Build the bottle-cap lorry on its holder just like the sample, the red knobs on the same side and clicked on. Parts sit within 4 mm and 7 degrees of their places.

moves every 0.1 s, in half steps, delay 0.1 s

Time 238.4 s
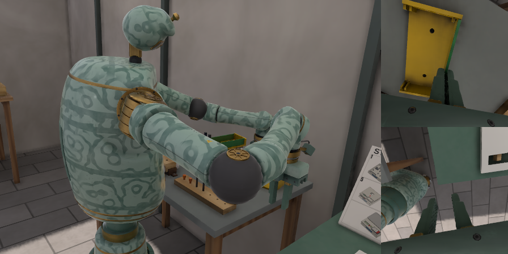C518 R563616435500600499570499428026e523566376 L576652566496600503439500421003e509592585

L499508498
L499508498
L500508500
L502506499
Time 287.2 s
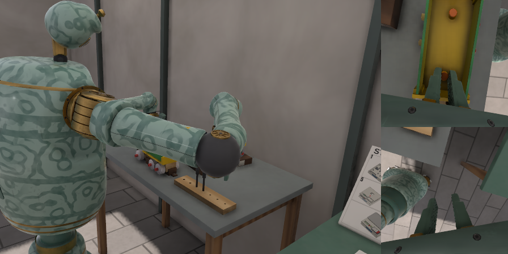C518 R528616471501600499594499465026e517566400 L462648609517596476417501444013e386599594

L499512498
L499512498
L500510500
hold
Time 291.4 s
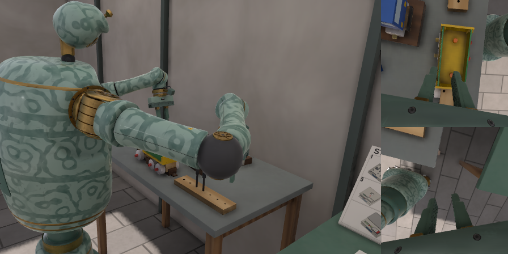C518 R533616467501600499592499460026e518566398 L474619609516596475414501449026e396585604

B522498473
B524498471
B526498469
B527497468
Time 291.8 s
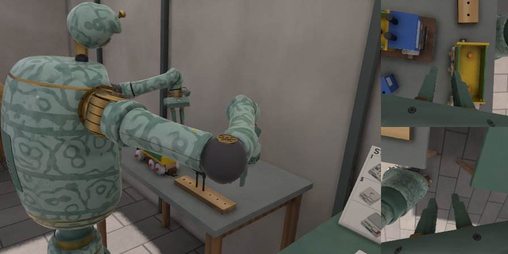C518 R540616462500600499588499453026e520566394 L492619607514596474410501456026e413585609

B528497466
B528497466
B529497466
B528497466
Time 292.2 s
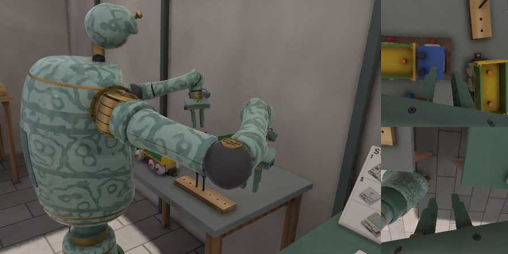C518 R548616454500600499583499444026e521566389 L515619604511596473406501465026e436585613

B528498466
B527498468
B525497470
B524497472
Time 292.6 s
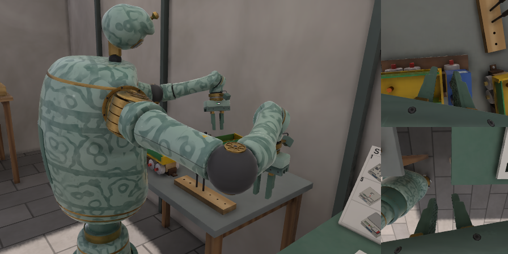C518 R556616447500600499577499437026e523566384 L536619599508596472404501474026e459585615

B522498474
B519499476
B517499479
B515499483
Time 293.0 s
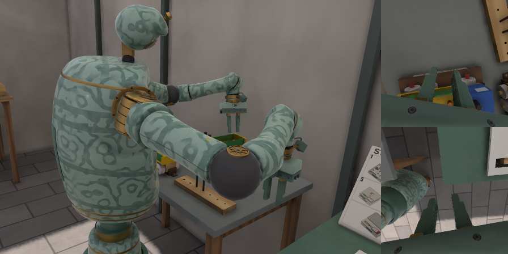C518 R561616440500600499573499431026e523566379 L553619593506596471402501481026e478585615

B512499487
B508499490
B505499494
hold
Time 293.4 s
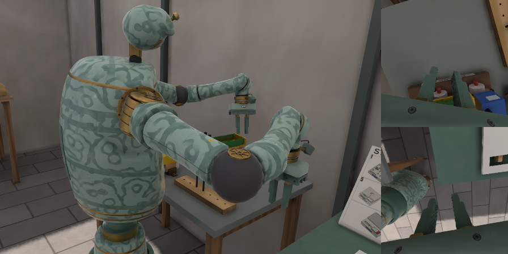C518 R563616436500600499570499429026e523566377 L561619589505596471401501485026e488585614

hold
hold
L488506517503496501500
L477512536508488503505
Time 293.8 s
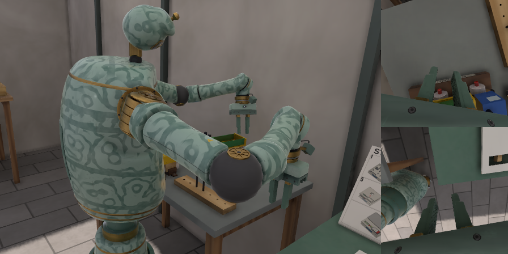C518 R563616436500600499570499428026e524566377 L561619589505596471401501485026e489585614

L462520563515480504500
L449524583521472506518
L441526598524464508500
L436526605528460511517
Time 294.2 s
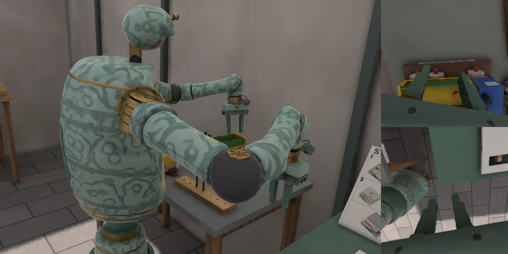C518 R563616436500600499570499428026e524566377 L552623603506599484405500468048e481584619

L433528609529458513500
L433528609528458515516
L432530607525456519500
L431532605524456522514
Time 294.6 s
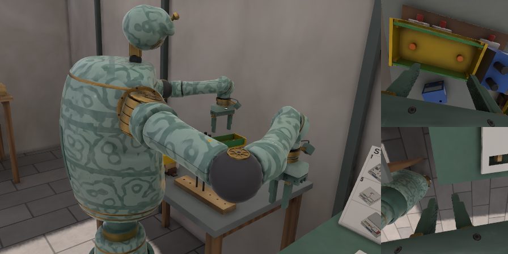C518 R563616436500600499570499428026e523566377 L538628626498600504419500441081e469581626

L430538603522458523500
L432542598520462522503
L439544588516468519500
L448546575512474516500
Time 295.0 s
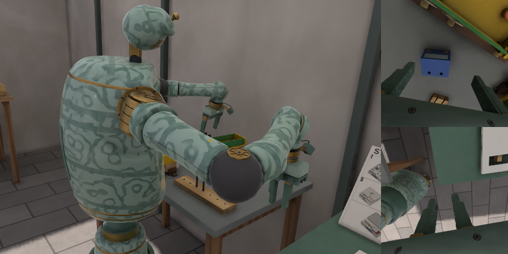C518 R563616436500600499570499428026e523566377 L524636647479597515440499420098e464580628

L461538553510482511500
L476528532506490508500
L490514516
L497506504
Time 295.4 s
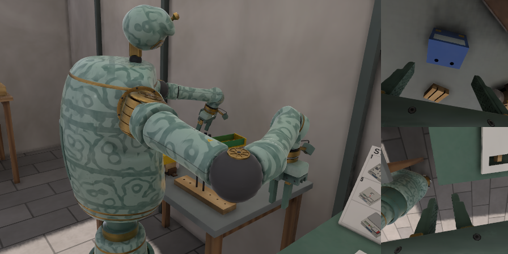C518 R563616436500600499570499428026e524566377 L516643657470594517450499414098e464581627

L500500500502500499500
hold
hold
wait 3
L502502499
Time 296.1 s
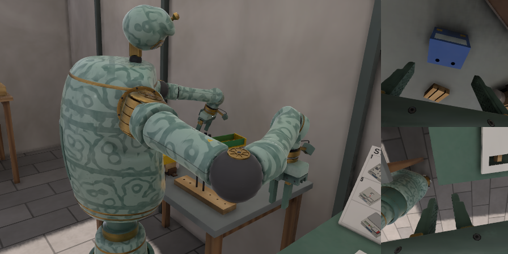C518 R563616436500600499570499428026e524566377 L516643657470594518450500414098e465582627

hold
hold
hold
L497520499
